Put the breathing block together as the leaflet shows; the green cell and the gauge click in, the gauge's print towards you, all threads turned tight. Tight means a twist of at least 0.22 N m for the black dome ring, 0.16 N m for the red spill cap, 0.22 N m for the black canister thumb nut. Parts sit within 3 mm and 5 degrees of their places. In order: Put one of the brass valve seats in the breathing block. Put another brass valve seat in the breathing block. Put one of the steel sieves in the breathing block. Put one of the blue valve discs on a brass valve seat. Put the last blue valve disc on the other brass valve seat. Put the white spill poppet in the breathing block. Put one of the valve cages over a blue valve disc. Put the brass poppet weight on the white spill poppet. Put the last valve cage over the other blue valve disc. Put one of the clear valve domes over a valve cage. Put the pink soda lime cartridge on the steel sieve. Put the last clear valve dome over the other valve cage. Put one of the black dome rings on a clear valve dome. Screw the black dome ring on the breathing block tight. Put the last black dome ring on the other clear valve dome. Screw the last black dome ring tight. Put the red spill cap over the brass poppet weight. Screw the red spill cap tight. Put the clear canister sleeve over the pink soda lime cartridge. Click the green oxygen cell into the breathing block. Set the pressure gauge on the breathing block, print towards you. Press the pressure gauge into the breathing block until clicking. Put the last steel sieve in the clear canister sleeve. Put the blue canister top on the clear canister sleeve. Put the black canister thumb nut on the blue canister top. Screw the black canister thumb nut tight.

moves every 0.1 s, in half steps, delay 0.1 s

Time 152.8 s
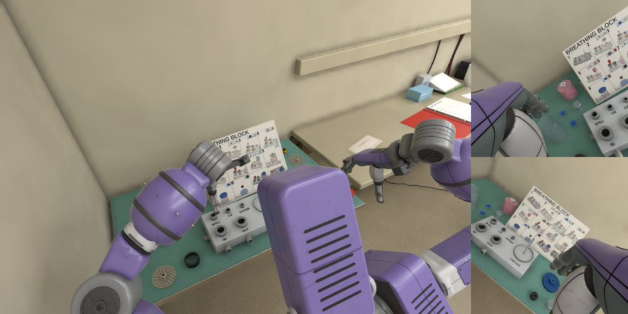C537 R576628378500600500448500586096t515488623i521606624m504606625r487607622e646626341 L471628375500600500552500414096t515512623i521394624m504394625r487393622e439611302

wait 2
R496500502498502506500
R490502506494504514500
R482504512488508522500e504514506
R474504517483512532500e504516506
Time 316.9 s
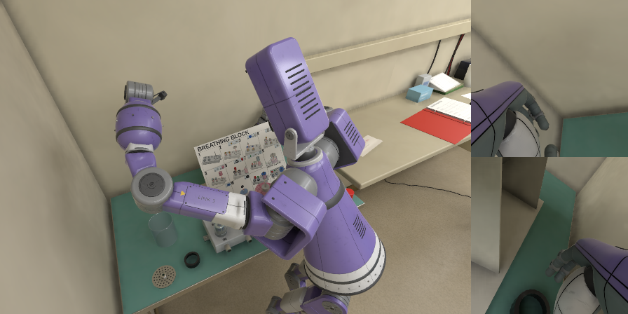C537 R513712548500600500406500465072t515503625i524590626m506590625r490541566e589652513 L408621442500600500582501443012t517472606i517434608m506457574r490459566e443608362

hold
hold
R504510500
R506520502
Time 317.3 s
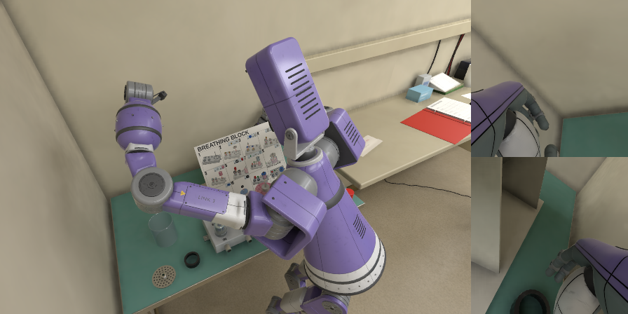C537 R513712548500600500406500465072t515503625i524590626m506590625r490541566e589652513 L408621442500600500582500443012t517472606i517434608m506457574r490459566e443608362

R504532502
R502538502
R502536500
R502528500
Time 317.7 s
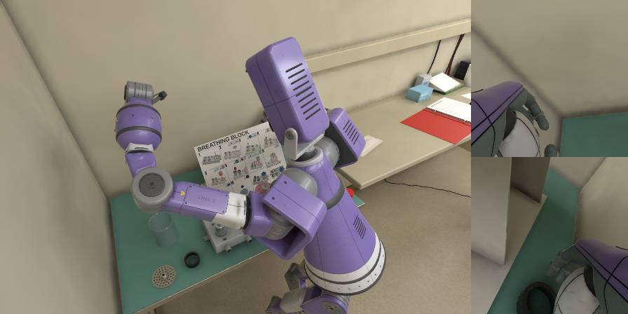C537 R514719548500600500406500465072t515503625i524590626m506590625r490541566e588654513 L408621442500600500582500443012t517472606i517434608m506457574r490459566e443608362

R500516500
hold
hold
Rt500502500i500498500m500497500
Rt500505500i500496500m500495500
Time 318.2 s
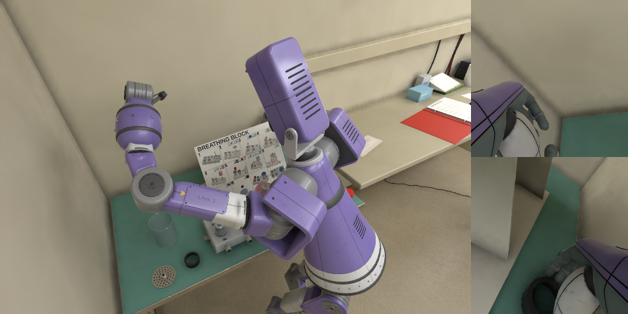C537 R514722548500600500406500465072t515503625i524590626m506590625r490541566e588656513 L408621442500600500582500443012t517472606i517434608m506457574r490459566e443608362

Ri500496500
Rt500504500i500496500m500495500
Rt500504500i500496500m501495500
Rt500504500i500495500m501495500
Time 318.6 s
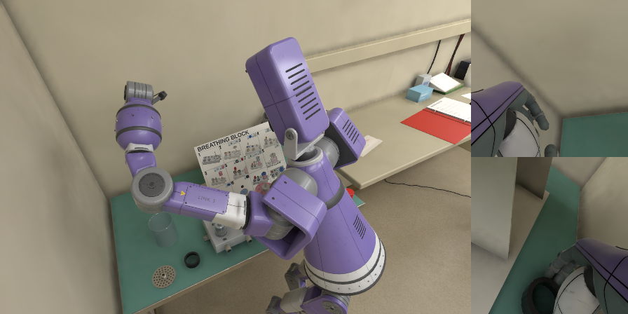C537 R514722548500600500406500465061t515508625i524585626m506584625r490541566e588656513 L408621442500600500582500443012t517472606i517434608m506457574r490459566e443608362

Rt500504500i500495500m500495500
Rt500504500i500495500m500495500
Rt500499500i500495500m500499500
Rt500502500i500499500m500499500
Rt500508500i500498500m500497499r500500499
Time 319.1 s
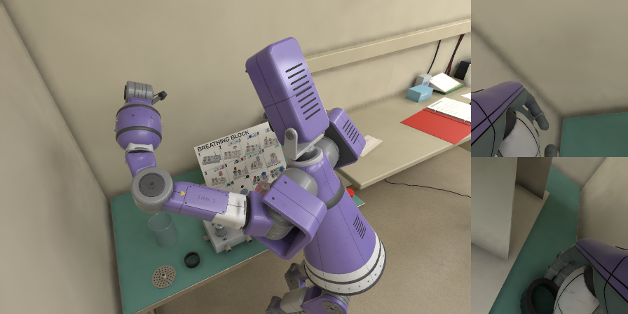C537 R514722548500600500406500465054t515510625i524579626m506579626r490541566e588656513 L408621442500600500582500443012t517472606i517434608m506457574r490459566e443608362

Rt501514498i499496499m500494498r500500497
R500496500t501514498i499495499
R500480500500502500500t501514498i499493499m500492498r500500497
R500456502502504500500r500500497
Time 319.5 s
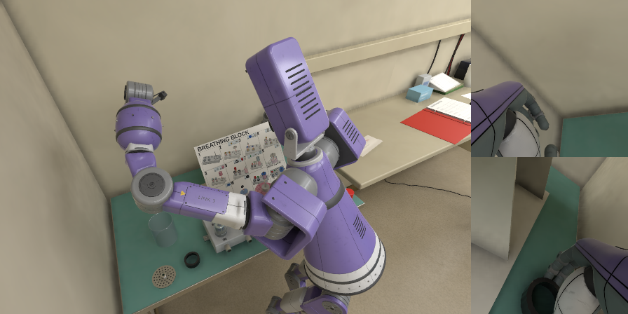C537 R514721548500600500406500465052t516512624i524579625m506579625r490541563e588656513 L408621442500600500582500443012t517472606i517434608m506457574r490459566e443608362

R496430504500506500500t500513499
R494410506500508500500r500500497
R488398506500508500500
R484392506500510500500m500493499r500501497
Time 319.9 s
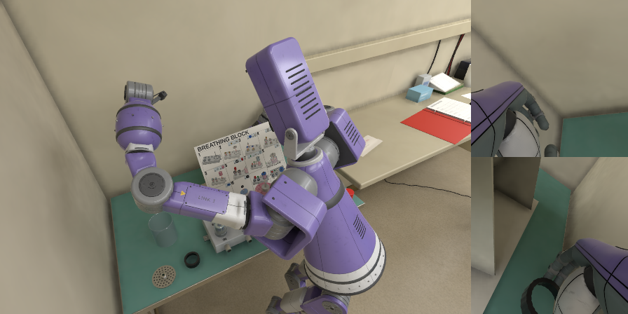C537 R513706549500600500405501469051t515512624i524579625m506578625r490541559e590651513 L408621442500600500582500443012t517472606i517434608m506457574r490459566e443608362

R478392498500510500500e496466508
R474398489500510500500e496468506
R463400471500510500500r500501498
R459410457498510500500
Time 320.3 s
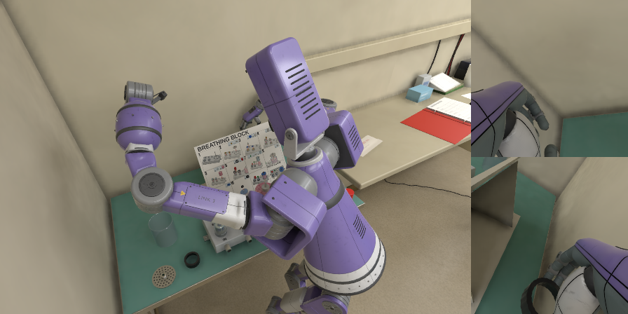C537 R508685548500600501403501476051t515512624i524579625m506578625r490542557e591644515 L408621442500600500582500443012t517472606i517434608m506457574r490459566e443608362

R453418445498510500500
R451426439500510500500
R449428431500510500500
R449430429500510500500
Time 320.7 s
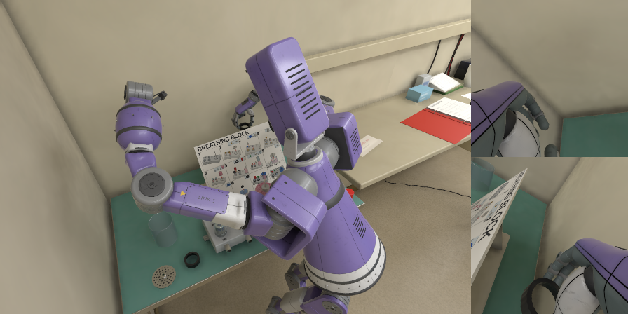C537 R499668537501600500401501483051t515512624i524579625m506578625r490542556e587641516 L408621442500600500582500443012t517472606i517434608m506457574r490459566e443608362

R453436433500508500500
R455444437498508500500e460480507
R467470455498506502500e478490502
R479498470500504502500e490500500
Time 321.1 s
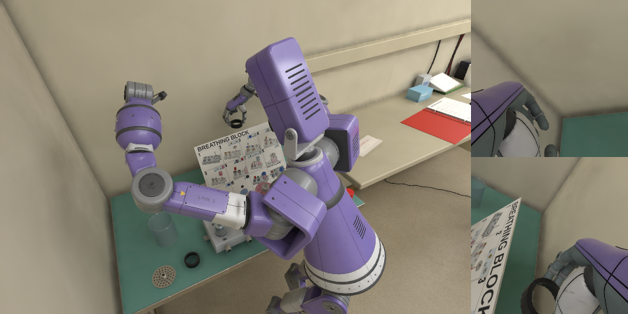C537 R489656523501600500401501490051t515512624i524579625m506578625r490542556e580638517 L407621442500600500582500443012t517472606i517434608m506457574r490459566e443608362

R490508484500502500500e496504500
hold
R500500500
hold
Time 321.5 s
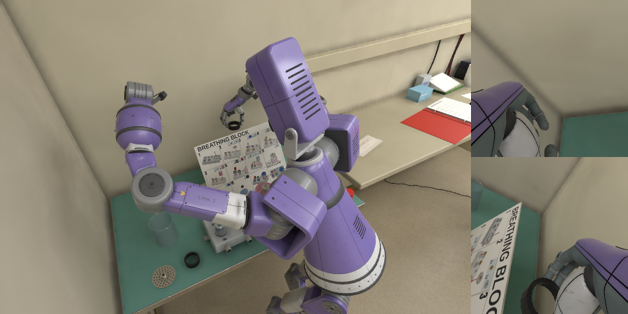C537 R487656520501600500400501491051t515512624i524579625m506578625r490542556e578638517 L408621442500600500582500443012t517472606i517434608m506457574r490459566e443608362

hold
hold
R500492500 L500492500e498504506
R500472500502500502500e492500494 L504472498e500506516
R502450498e486490488 L506448496502500502500e506496524
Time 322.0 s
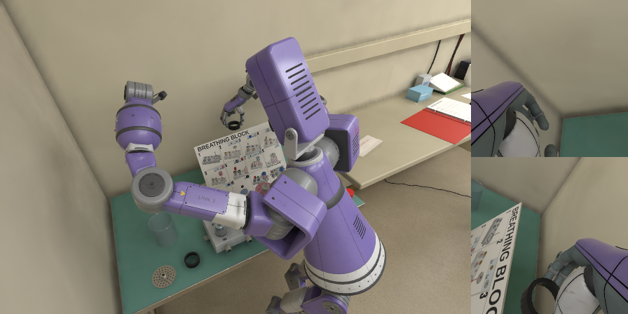C537 R488656520501600500400501491051t515512624i524579625m506578625r490542556e578637517 L408621442500600500582500443012t517472606i517434608m506457574r490459566e443608363

R502440498502500502500e486478484 L504436496e515482526
R502442500e484472482 L502440498500500502500e521478530
R500452500500500500500e482476480 L500452500e525480534
R498468502e484480476 L496470502e529484529
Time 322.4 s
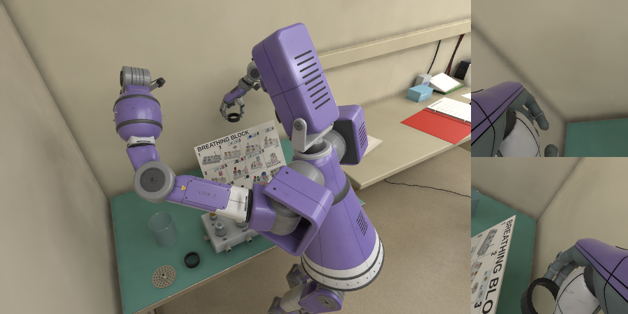C537 R488644520499600502400499491051t515512624i524579625m506578625r490542556e575634514 L409608441499600502582502442012t517472606i517434608m506457574r490459566e446605368

R496496502498500496500e486490476 L492500506498500496500e527498527
R496512502e488504484 L492518506498500496500e514512524
hold
hold
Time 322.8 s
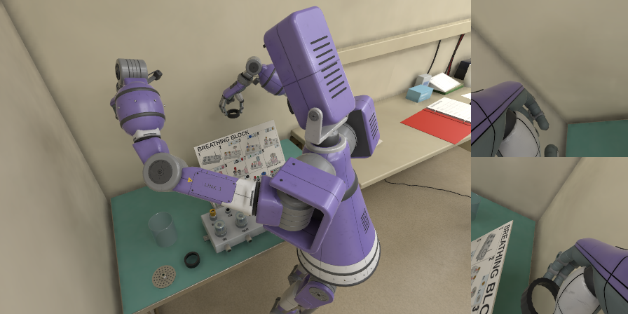C537 R488641520500600500400500491051t515512624i524579625m506578625r490542556e572631510 L408606441500600501582500442012t517472606i517434608m506457574r490459566e451604374

hold
hold
R500498500 B499501500
B498505500
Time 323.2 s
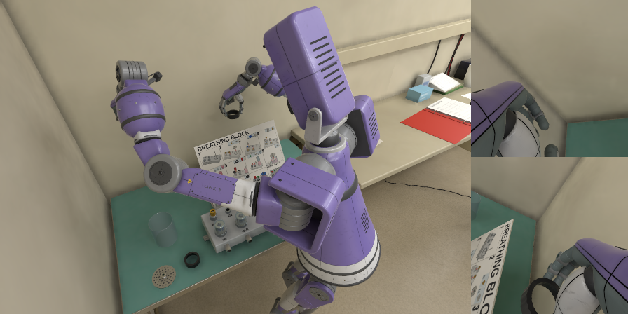C537 R488642520500600500400500491051t515512624i524579625m506578625r490542556e572632510 L408606441500600500582500442012t517472606i517434608m506457574r490459566e450605374

B496510500
B494515500
B492520500
B490525501
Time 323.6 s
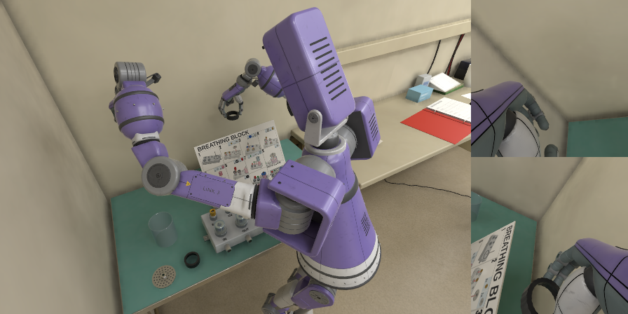C537 R487642517500600500400500491051t515512624i524579625m506578625r490542556e571632506 L407606438500600500582500442012t517472606i517434608m506457574r490459566e450605370

B488529501
B487532501
B486535500
B485536500
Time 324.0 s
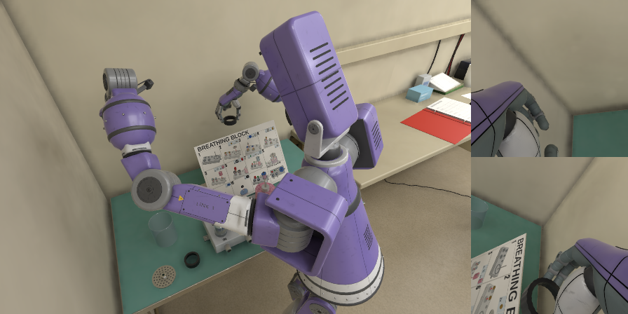C537 R484642505500600500400500491051t515512624i524579625m506578625r490542556e568632495 L404606426500600500582500443012t517472606i517434608m506457574r490459566e447605358

R500500500 B484539500
B484540501
B484540501
B485538501
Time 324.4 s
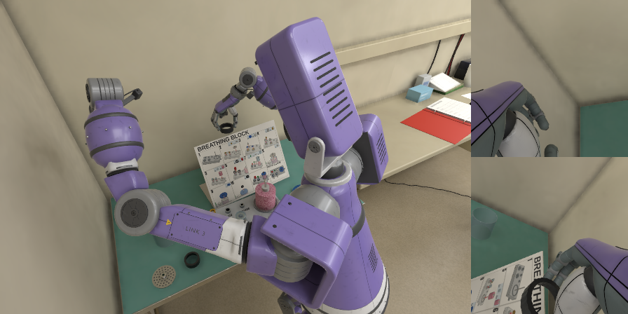C537 R480642489500600500400500491051t515512624i524579625m506578625r490542556e564632478 L401606410500600500582500443012t517472606i517434608m506457574r490459566e443605342

L500500502 B485537501
B486535501
B487532500
B488529500
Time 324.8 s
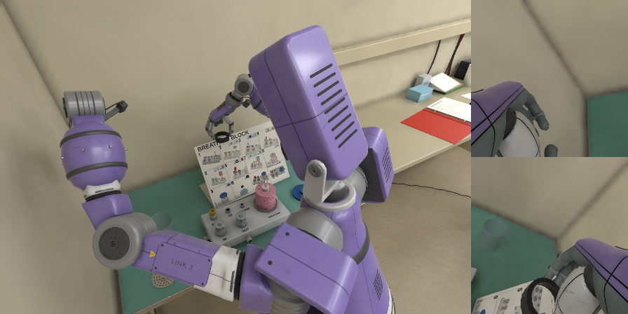C537 R476642472500600501400500490051t515512624i524579625m506578625r490542556e560632462 L397606393500600501582500443012t517472606i517434608m506457574r490459566e440605326

B490525500
B492520501
B494515500
B496510500
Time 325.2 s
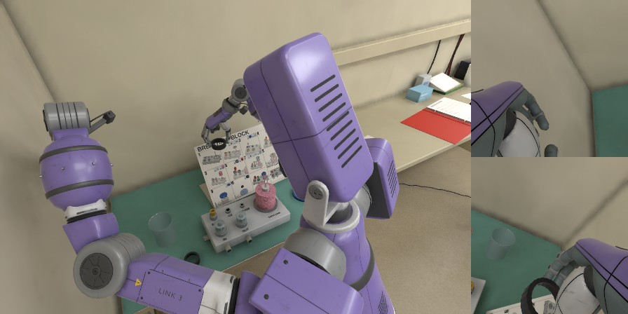C537 R473641460500600501400500490051t515512624i524579625m506578625r490542556e558632451 L394606381500600501582500443012t517472606i517434608m506457574r490459566e437605314

B498505500
hold
hold
R506516490500498500500
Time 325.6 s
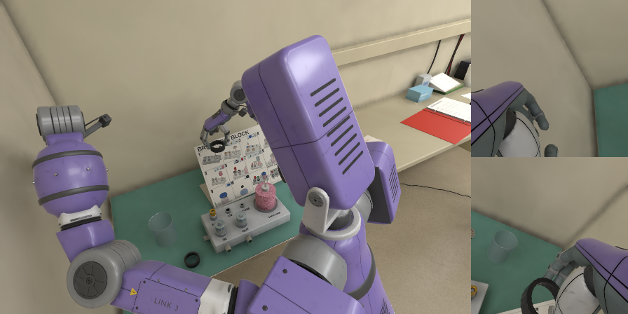C537 R473641458500600501400500490051t515512624i524579625m506578625r490542556e557632448 L393606378500600501582500443012t517472606i517434608m506457574r490459566e437605311

R513534474500494500500
R521556456500492500500
R527568445500490500500
R531580437498488500500
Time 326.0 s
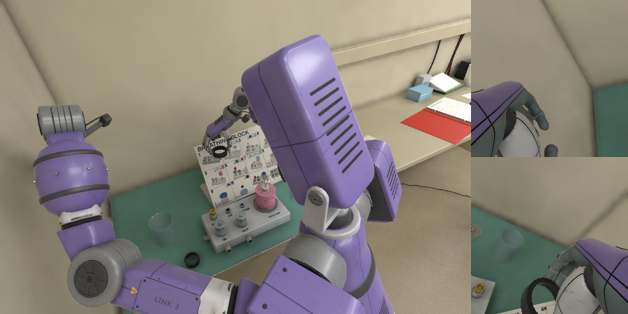C537 R475648453500600501401500487051t515512624i524579625m506578625r490542556e562635448 L393606379500600501582500443012t517472606i517434608m506457574r490459566e437605311

R533584435498486500500
R533586433498486500500
R533586433500488500500t502514499r500501500
R533584435498488500500
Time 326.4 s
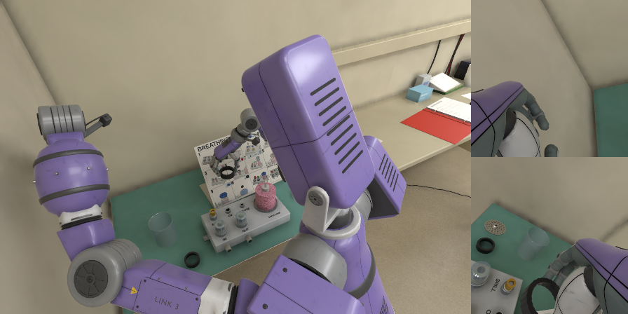C537 R482665440500600501402500478051t515512624i524579625m506578625r490542556e574642446 L393606379500600501582500443012t517472606i517434608m506457574r490459566e437605311

R533584435498486500500
R531580437498486500500
R527572443500490500500
R523558454500492498500
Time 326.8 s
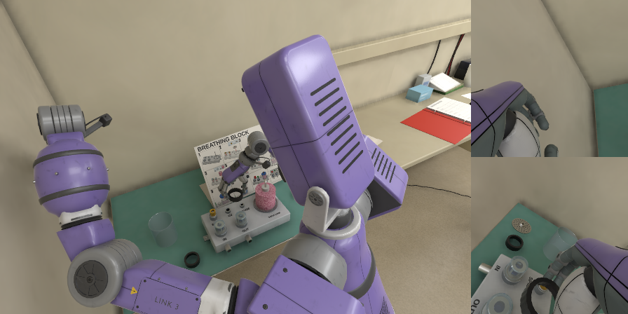C537 R488682427500600500405500469051t516512624i524579625m506578625r490543555e583646443 L393606379500600501582500443012t517472606i517434608m506457574r490459566e437605311

R517542468500494500500
R510524482500496500500t499514499
hold
hold
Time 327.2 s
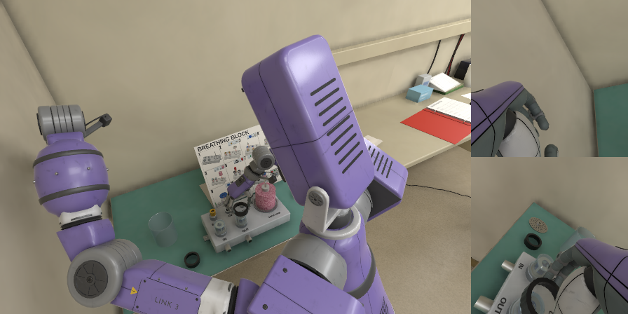C537 R492691420500600500406500465051t516512624i524579625m506578625r490543556e587648441 L393606379500600501582500443012t517472606i517434608m506457574r490459566e437605311

hold
R496510500500500498500
R494524498
R496532498
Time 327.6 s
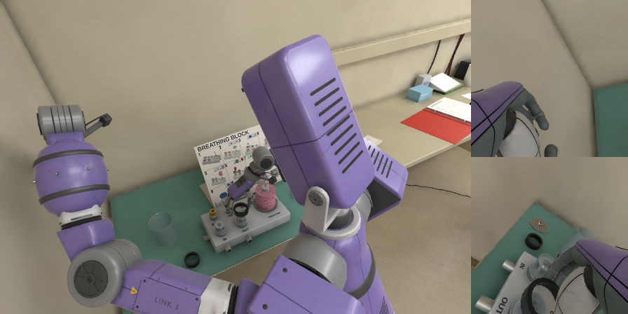C537 R492692420500600500406501465051t515512625i524579625m506578625r490543556e586648441 L393606379500600501582500443012t517472606i517434608m506457574r490459566e437605311

R498532498
R500532498
R500534500
R500532502
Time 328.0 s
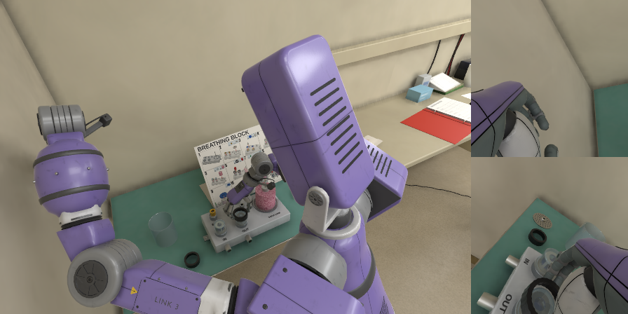C537 R491698419501600500406501465051t515512625i524579625m506578625r490543556e586651439 L393606379500600501582500443012t517472606i517434608m506457574r490459566e437605311

R500530502
R500528500
R500526500
R500516500502500500500
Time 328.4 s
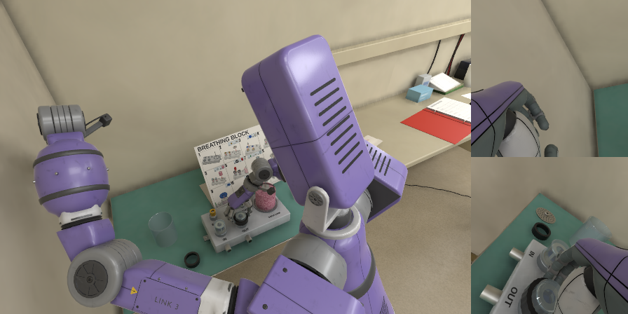C537 R491705420501600500406501465051t515512625i524579625m506578625r490543556e586653438 L393606379500600501582500443012t517472606i517434608m506457574r490459566e437605311

Rt502514499
hold
hold
R498502500500536500500
